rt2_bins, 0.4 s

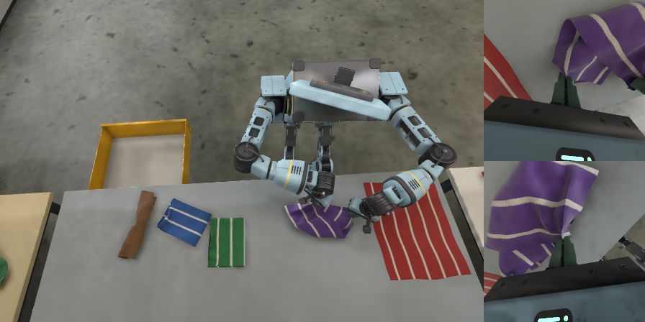R 496 -75 866, 0 0 -100, -73 -69 0, 2. L 557 79 866, -8 -12 -99, -45 -88 15, 3. Base. Camera 863 -330 2000, -45 -5 -89, -1 100 -5

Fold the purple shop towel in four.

0 128 126 131 129 128 132 255 127 128 131 128 126 123 244 128 128 128
